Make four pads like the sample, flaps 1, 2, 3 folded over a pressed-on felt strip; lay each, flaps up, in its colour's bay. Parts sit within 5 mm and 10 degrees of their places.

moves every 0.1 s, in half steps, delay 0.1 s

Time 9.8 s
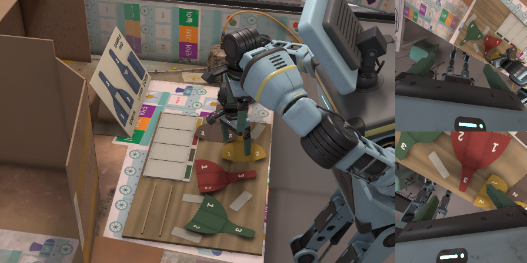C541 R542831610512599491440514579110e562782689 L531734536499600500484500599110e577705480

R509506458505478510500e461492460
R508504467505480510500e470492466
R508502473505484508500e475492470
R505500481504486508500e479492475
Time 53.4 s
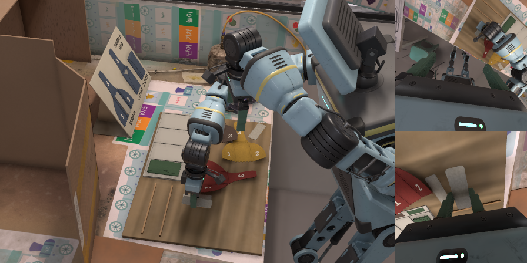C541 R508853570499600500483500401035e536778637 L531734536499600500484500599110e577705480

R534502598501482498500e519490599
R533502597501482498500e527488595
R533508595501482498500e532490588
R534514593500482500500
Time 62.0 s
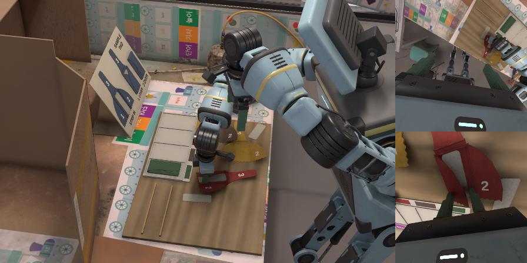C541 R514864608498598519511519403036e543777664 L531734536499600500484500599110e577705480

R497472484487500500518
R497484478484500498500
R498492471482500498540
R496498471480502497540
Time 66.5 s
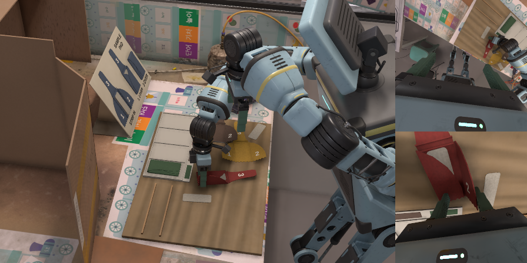C541 R513866606503598479513479403045e551781676 L531734535499600500484500599110e577705480

R500506517465500496492
R498508516467502497500
R500508513470502495494
R498508512482502498500
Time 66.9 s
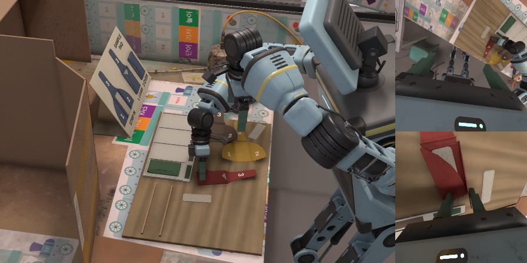C541 R513866608505591459513459410030e556782682 L532734536499600500484500599110e577705480

R499508508
R499510508
R500510511503500499494
R502502511517500500500e487484495
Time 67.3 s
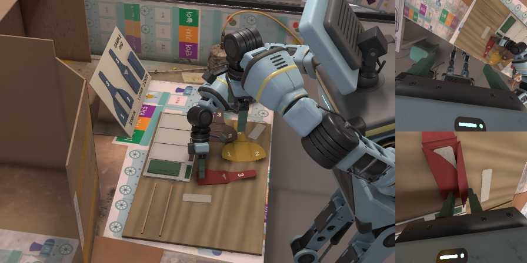C541 R512866609506589454512454412024e559784685 L531734536499600500484500599110e577705480

R503494510531498503503e475472487
R497496514537498505500e473474480
R496502522538500506515
R500508523539500504500
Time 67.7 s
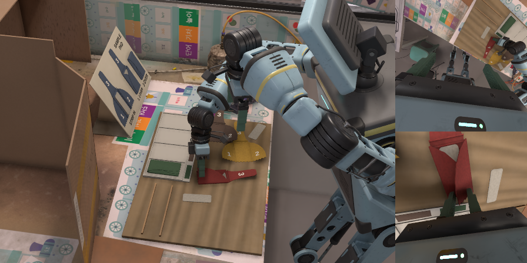C541 R512865612503597475514474404034e555779682 L531734536499600500484500599110e577705480

R499510521537500503515
R497512514527500501500
R499514508516500502500
R501510504508500501500
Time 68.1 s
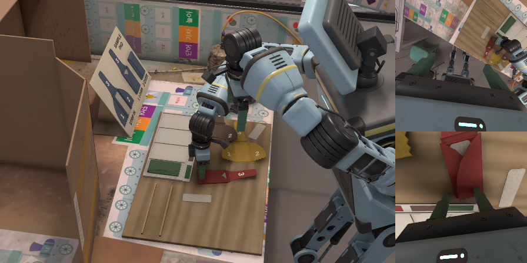C541 R511867616500600499514499401056e549778676 L531734536499600500484500599110e577705480

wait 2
R502504501
R502500501
R504486499
R510470497499500502500
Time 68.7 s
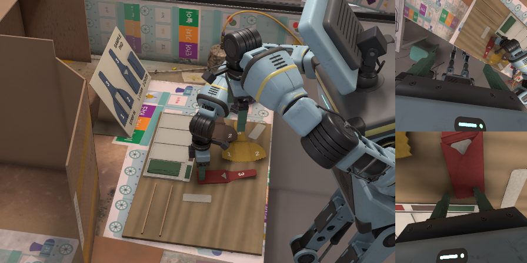C541 R512867616500600500513500401056e549778676 L531734536500600500484500599110e577705480

R531464490501500504500
R555470484500500506500
R559482483498500506500
R552492485499500504497
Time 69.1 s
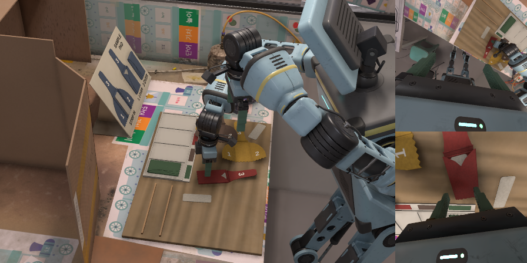C541 R520860614496600500513500401056e552775680 L531734536499600500484500599110e577705480

R540498489501500504500e502498505
R529500491
R515502495
hold
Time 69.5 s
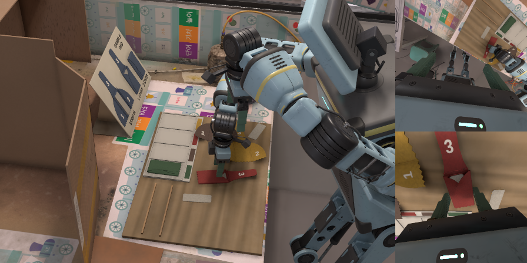C541 R527859611493600499513500401053e552775681 L531734536499600500484500599110e577705480

hold
R500500500
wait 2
R518494502499500502500
R540490506499500504500
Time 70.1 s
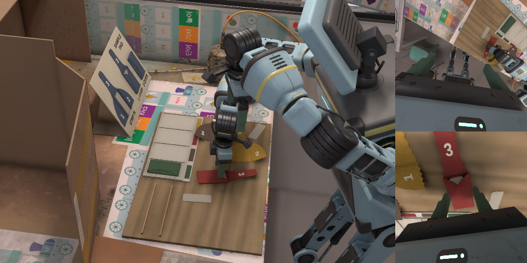C541 R528859611493600499513500401053e553775682 L531734536499600500484500599110e577705480

R566494511499502504500
R583500513501502504500
R589508513500502506500
R586516515500502506500
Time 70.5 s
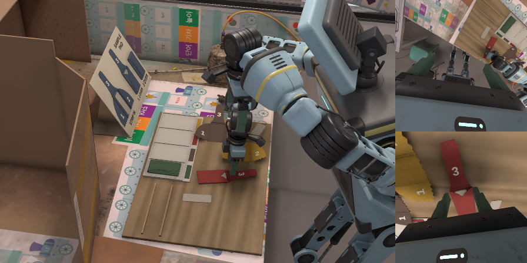C541 R543859614489599499512500401053e559777688 L531734536499600500484500599110e577705480

R571530511
R546540508499500502500
R524540504499500502500
R506530502
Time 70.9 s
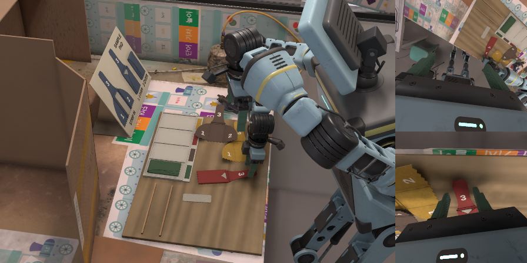C541 R555864616486599498511500401053e562781690 L531734536499600500484500599110e577705480

R500518500e494502493
Re495498496
hold
R500500500500500500481
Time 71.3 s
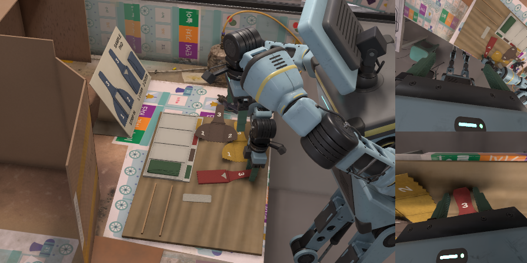C541 R556869616485599498511500401053e562783689 L531734536499600500484500599110e577705480

hold
hold
hold
R500498500501500496500
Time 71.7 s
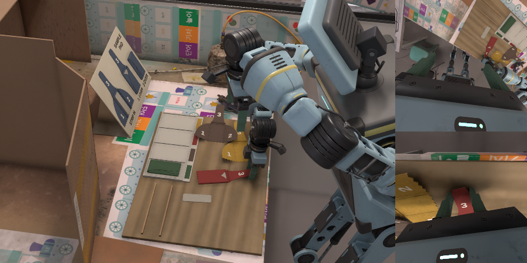C541 R556869616485599498511500401038e562783689 L531734536499600500484500599110e577705480

R500488500502500484500
R498478499503500469500
R494472498503500463500
R492470497503500463500
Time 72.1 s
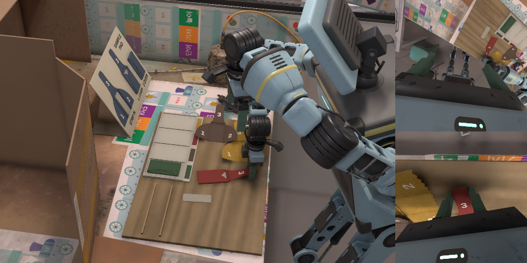C541 R556866616501600500511500401038e559779687 L531734536499600500484500599110e577705480

R490472498503500463500
R490474498504500461500
R488474498504500461500
R486474497506500462500
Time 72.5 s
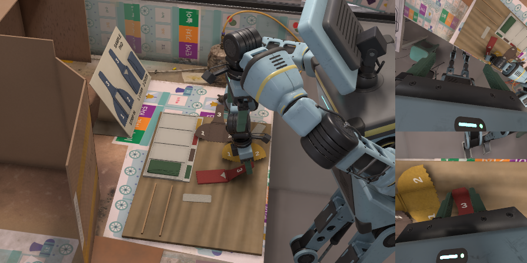C541 R554860616529596503512500401038e554776683 L531734536499600500484500599110e577705480

R485476499506500462500
R484478498504500461500
R482480498503502463500
R482482498504502465512
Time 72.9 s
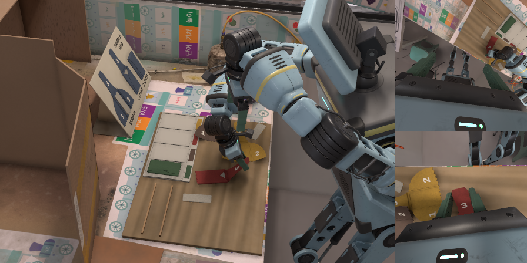C541 R551855616553584506512500401038e551777678 L531734536499600500484500599110e577705480

R488488498502500477500e484502473
hold
hold
R504502501501500504500
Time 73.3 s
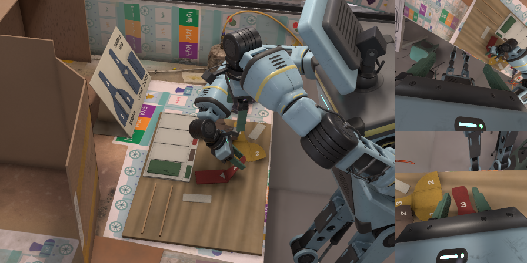C541 R549852615567574507511499401050e547778672 L531734536499600500484500599110e577705480

R514504503500500517500
R526504503497500531500
R528504504497500537500
R525502503497500537500
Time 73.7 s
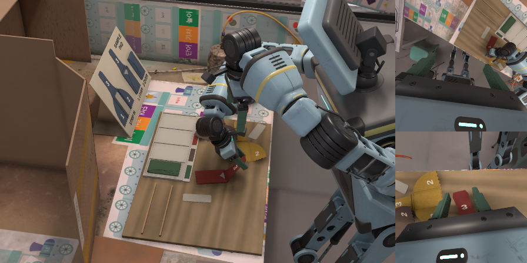C541 R552853616557582507511500401050e550776677 L531734536500600500484500599110e577705480

R521502501495500537500
R515502501494500538496
R510502502496500539500
R504502499497500537467
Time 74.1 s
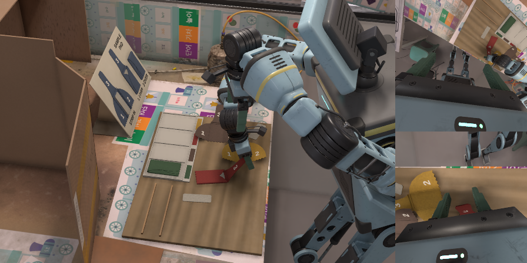C541 R556853616527596503511500401046e557773687 L531734536500600500484500599110e577705480

R500502500497500537500
R496502499496500535500
R498500499496500522500e508498507
R498500499
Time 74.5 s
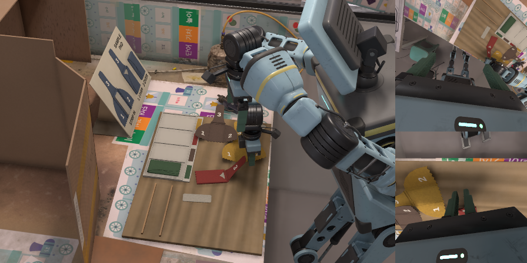C541 R556854616501600500511500401013e560773690 L531734536500600500484500599110e577705480

hold
hold
R479484499
R456468497
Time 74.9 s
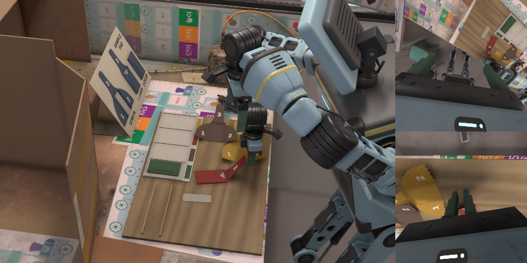C541 R555853616500600500511500401013e559772690 L531734536500600500484500599110e577705480

R446462495
R446466495
R438478494
R430490494
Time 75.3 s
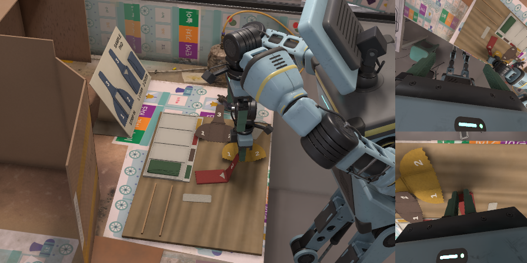C541 R545846615500600500511500401013e558769689 L531734536499600500484500599110e577705480

R428504493
R430516494
R436530494
R440540495501500503500e478510468
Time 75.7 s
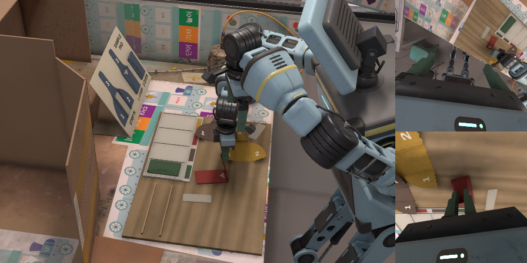C541 R530847613501600500511500401013e554769684 L531734536499600500484500599110e577705480

R450548497
R458554498
R471556498
R479550499
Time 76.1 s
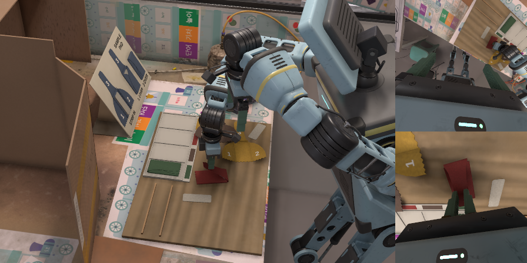C541 R518858612501600500511500401013e549774677 L531734536500600500484500599110e577705480

R487542500
R494534500
R502508501
R510484502500500500540
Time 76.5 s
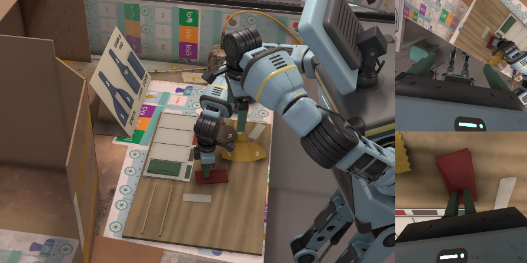C541 R516867612501600500511500401013e548777675 L531734536499600500484500599110e577705480

R516482502500500500540
R519492501500500500540
R512498502500500500540
R504500501500500500537
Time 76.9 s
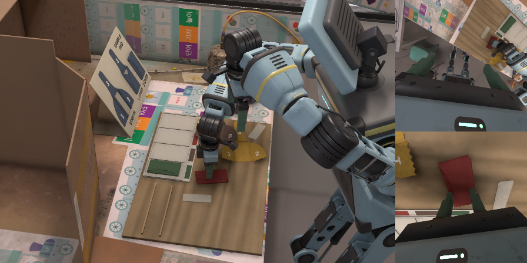C541 R519864612500600500511500401052e550776677 L531734536499600500484500599110e577705480

hold
hold
hold
hold
R501512498
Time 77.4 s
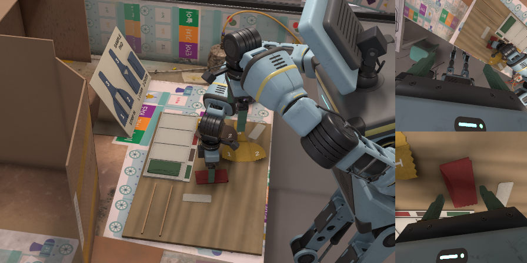C541 R519864612500600500511500401082e550776677 L531734536499600500484500599110e577705480

R503522497500498500500
R504524499500496500500
R502518501500498500474
hold
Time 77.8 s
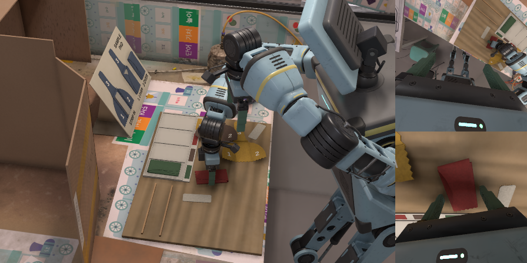C541 R520867612500600500513500401082e549778676 L531734536500600500484500599110e577705480

R500502500
hold
hold
hold
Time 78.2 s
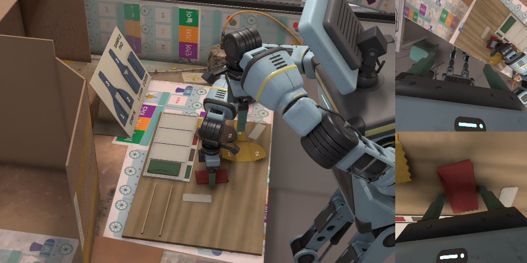C541 R520869612500600500513500401073e549779675 L531734536499600500484500599110e577705480

hold
hold
R500496500
R500476500
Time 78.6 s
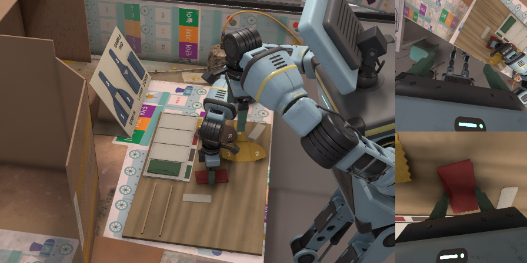C541 R520869612500600500513500401059e549779675 L531734536499600500484500599110e577705480

R499454502500506500500e500472513
R495452507500530500500
R491464514500556500500
R487474525500568500500
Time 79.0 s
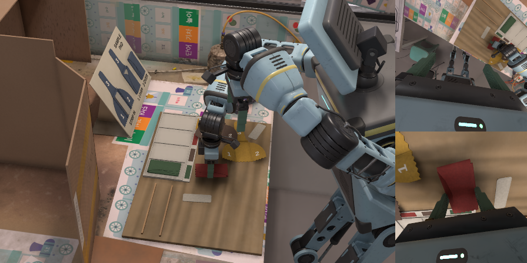C541 R519860613500600500497500400059e550775678 L531734536499600500484500599110e577705480

R482480532501570498500
R480484537501570498500
R477486539500570500500e514490520
R476490542500572500500e514490520
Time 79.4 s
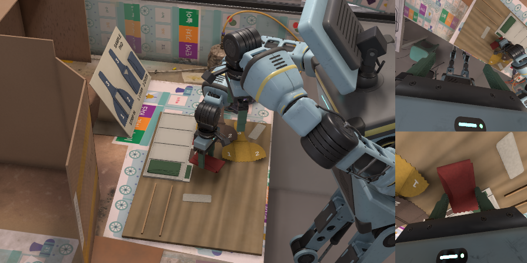C541 R515856621500600500441500419059e554773684 L531734536499600500484500599110e577705480

R476492542500570500500
R475494544501570498500
R475494546501570498500
R475496546502570501500
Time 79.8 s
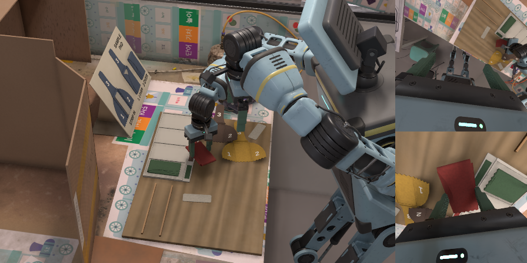C541 R509854631501600500408500461059e557772687 L531734536499600500484500599110e577705480

R475498544502570501500
R475498546500570500500e509494510
R474498548500570500500
R475498546500570500500
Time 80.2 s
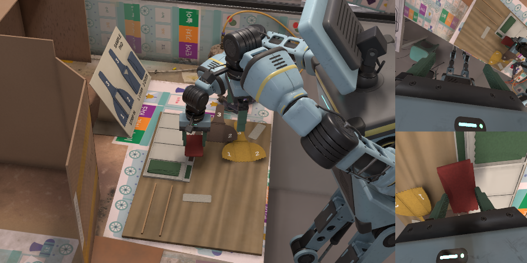C541 R503853641500600500401500513059e559771690 L531734536499600500484500599110e577705480

R477504545500570500500
R475502546500570500500
R475502546500570500500
R475504544500570500500e500498500
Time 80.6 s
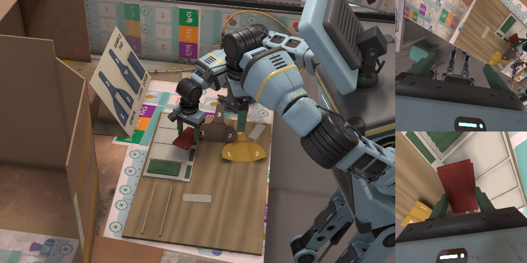C541 R498854651500600500421500562059e560773691 L531734536499600500484500599110e577705480

R476508542500570500500e498498499
R477508540500570500500
R479512539500570500500
R481510536500570500500
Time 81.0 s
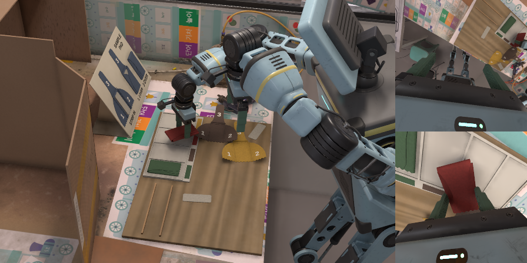C541 R493856660500600500464500593059e560773690 L531734536499600500484500599110e577705480

R485516531500568500500
R487520523502560501500
R493522514502548501500
R496514505500528500500
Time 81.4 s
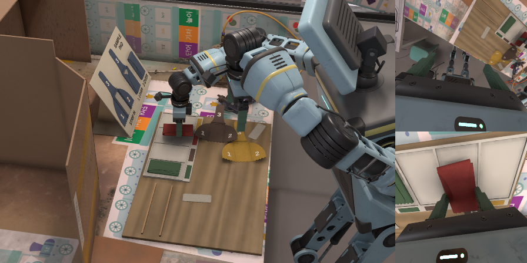C541 R491860665500600500505500600059e559775689 L531734536499600500484500599110e577705480

hold
R500500500
hold
R497502501
R487512502
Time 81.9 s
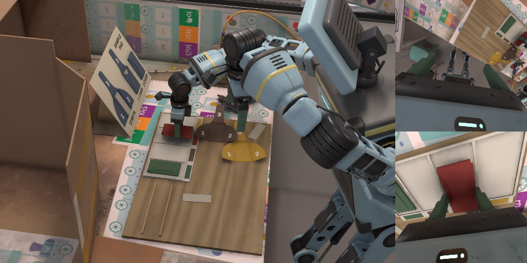C541 R490861665500600500513500599059e559776688 L531734536499600500484500599110e577705480

R474524501
R478528501
R489524500e489506483
R498514499
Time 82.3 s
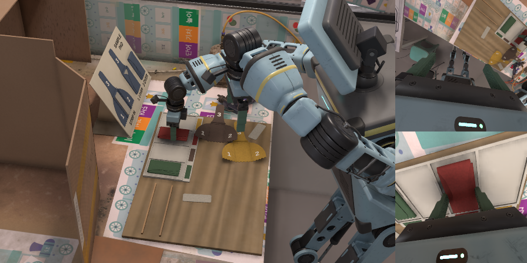C541 R486867665501600500513500599059e555779683 L531734536500600500484500599110e577705480

hold
hold
hold
R499500502500500500510
R499500502500500500506
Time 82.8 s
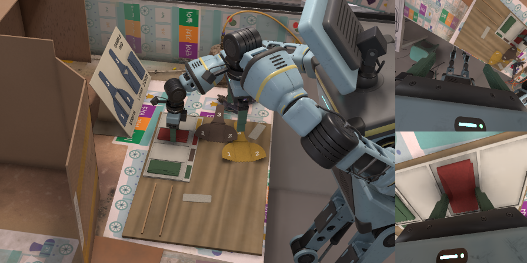C541 R486867665500600500513500599059e555779683 L531734536499600500484500599110e577705480

hold
hold
R501498498
R501486498
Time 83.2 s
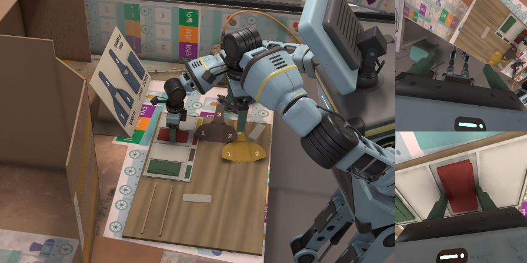C541 R486867665500600500513500599065e555779683 L531734536500600500484500599110e577705480

R504474501500498500500
R518468502500486500500
R538468506500474500500
R563472508500466500500
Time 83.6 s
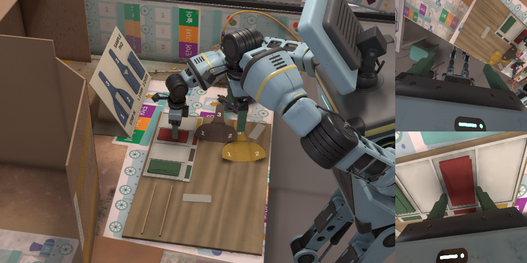C541 R489861665500600500505500600065e557777686 L531734536500600500484500599110e577705480

R583478511500464500500
R595484514498462499500
R601490514498462499500
R606494513500462500500
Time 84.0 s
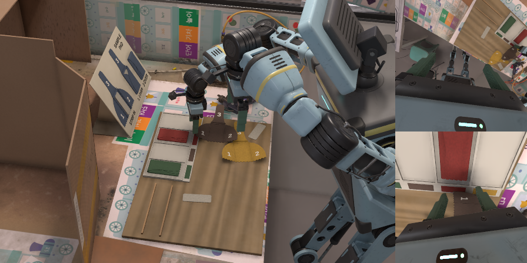C541 R510857669499600500474500597065e574770702 L531734536500600500484500599110e577705480

R608496514501462498500
R610498515499462497500
R610500515498462499500
R610504515500462500500
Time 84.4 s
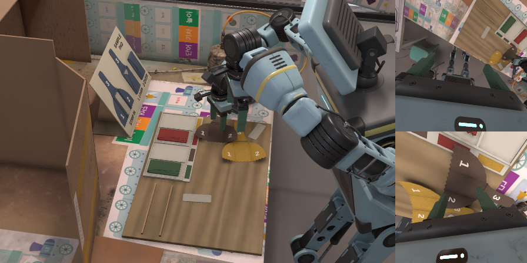C541 R534856673499600500447500585065e592764711 L531734536500600500484500599110e577705480

R605506515500464500500
R601508514500464500500
R597512514501462498500e565474513
R587518513499462497500
